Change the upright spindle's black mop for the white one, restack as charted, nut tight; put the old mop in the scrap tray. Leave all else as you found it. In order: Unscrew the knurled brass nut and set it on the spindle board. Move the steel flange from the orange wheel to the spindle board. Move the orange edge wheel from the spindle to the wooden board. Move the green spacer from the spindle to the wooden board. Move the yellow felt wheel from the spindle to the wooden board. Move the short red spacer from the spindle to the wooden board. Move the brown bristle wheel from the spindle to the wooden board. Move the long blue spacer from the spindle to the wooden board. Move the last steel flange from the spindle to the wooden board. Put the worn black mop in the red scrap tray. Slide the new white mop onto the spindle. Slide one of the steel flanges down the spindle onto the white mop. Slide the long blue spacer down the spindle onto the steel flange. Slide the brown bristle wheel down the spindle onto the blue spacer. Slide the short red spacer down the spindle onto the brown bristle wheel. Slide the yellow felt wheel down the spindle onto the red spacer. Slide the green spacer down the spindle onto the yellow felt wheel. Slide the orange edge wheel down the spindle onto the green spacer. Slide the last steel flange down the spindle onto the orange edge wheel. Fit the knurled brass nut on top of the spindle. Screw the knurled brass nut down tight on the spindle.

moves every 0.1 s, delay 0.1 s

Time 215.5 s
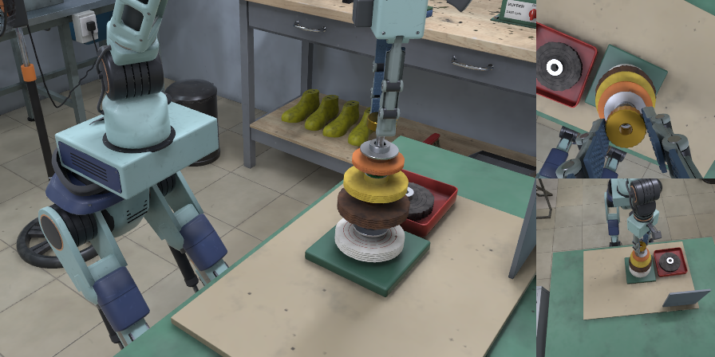C532 R540591440500600500502500400040e462535478

R500505500
R500503500
hold
hold
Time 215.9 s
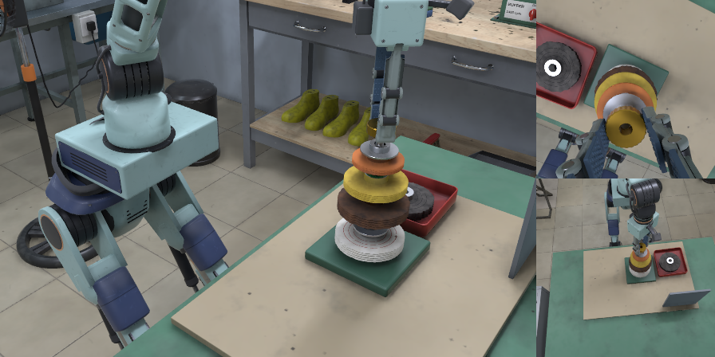C532 R540593440500600500502500400040e462535478

hold
R500501500
R500503500
R500503500
R500503500500502500500
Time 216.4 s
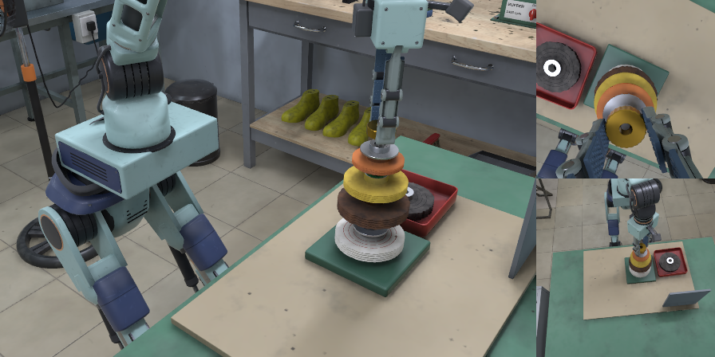C532 R540594440500600500502500400040e462535478

R499502500501512500500
R500501500500524500500e500500501
R500501500500537500500
R500501499501547500500
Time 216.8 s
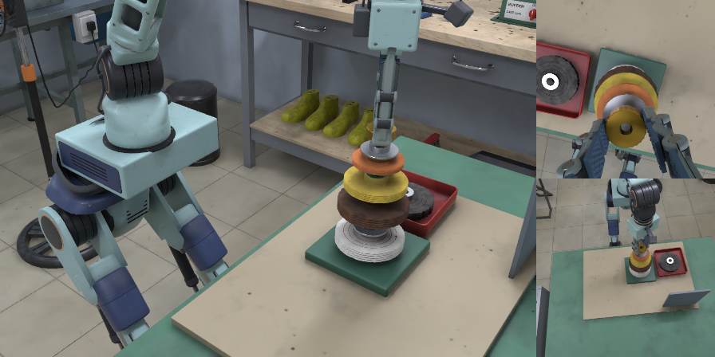C532 R540595440500600500477500403040e462535478

R500501499501551500500
R500501499500551500500
R500501500500552500500
R500501499501552500500
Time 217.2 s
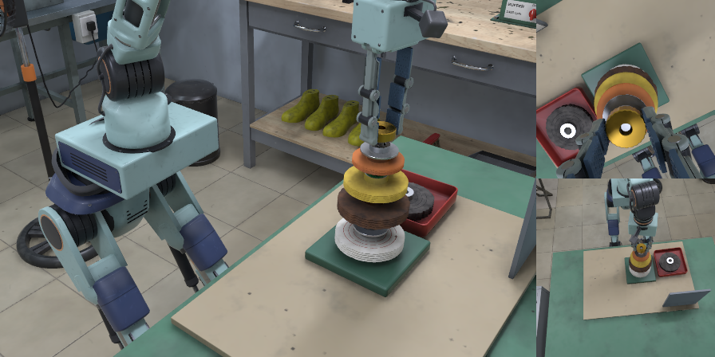C532 R540595440500600500416500445040e464533482

R500501499501553500500
R500501499500552500500e501498504
R500501499500552500500
R500501499500552500500
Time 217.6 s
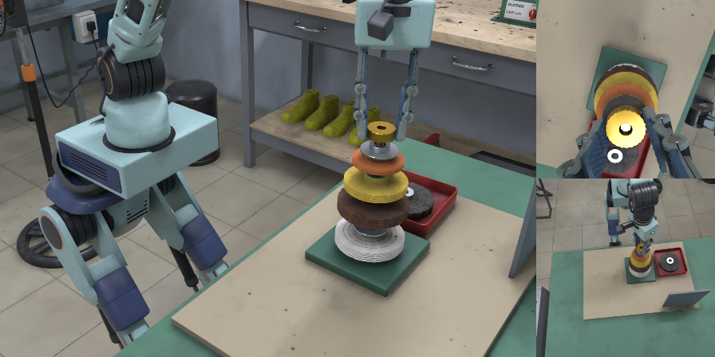C532 R540595440500600500402500521040e465532485

R501501499500553500500
R501501499500553500500
R501501499500552500500
R501501499500552500500
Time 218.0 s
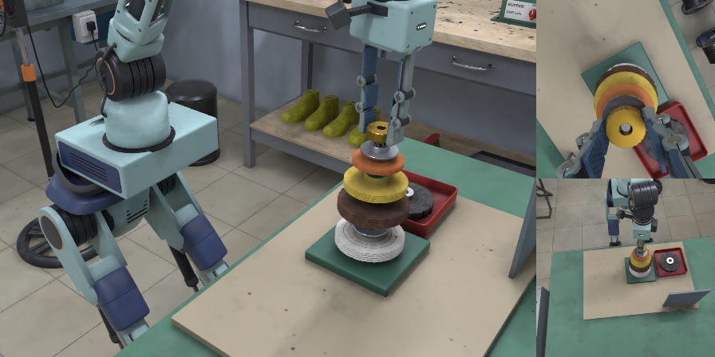C532 R540595440500600500446500584040e466531488

R501501499501552500500
R501501499501548500500
R501501499501530500500
R501501499501511500500
